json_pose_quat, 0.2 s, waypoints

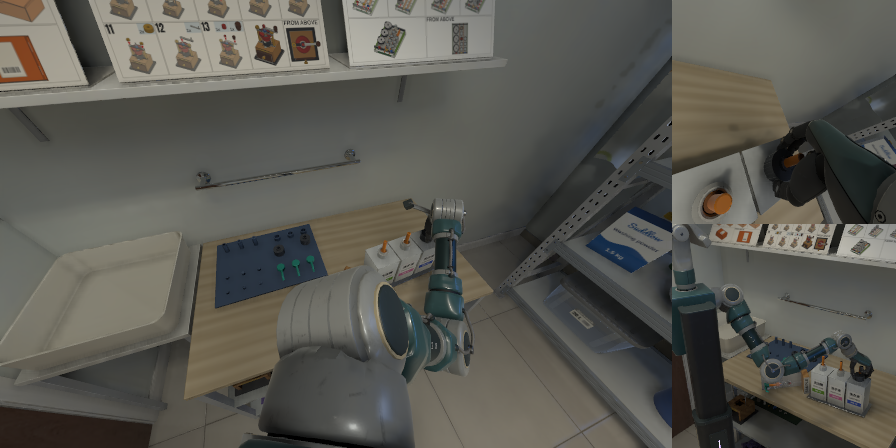R -212 -660 181, 0 2 -100, -36 -93 -1, 37, tips 9 20 124, 24 72 125, 6 72 125, -10 40 60, -21 40 54. Base. Head -84 45. Camera 59 -87 779, 7 -70 -71, -99 -10 0
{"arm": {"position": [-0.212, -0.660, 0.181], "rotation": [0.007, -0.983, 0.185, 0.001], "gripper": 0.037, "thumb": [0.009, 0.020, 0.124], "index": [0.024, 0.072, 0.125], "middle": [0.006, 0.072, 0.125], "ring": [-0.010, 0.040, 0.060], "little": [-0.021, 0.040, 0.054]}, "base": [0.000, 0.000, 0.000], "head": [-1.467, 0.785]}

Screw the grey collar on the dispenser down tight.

{"arm": {"position": [-0.215, -0.658, 0.181], "rotation": [0.008, -0.992, 0.126, -0.001], "gripper": 0.022, "thumb": [0.021, 0.040, 0.120], "index": [0.022, 0.063, 0.123], "middle": [0.006, 0.064, 0.122], "ring": [-0.010, 0.041, 0.057], "little": [-0.021, 0.041, 0.052]}}
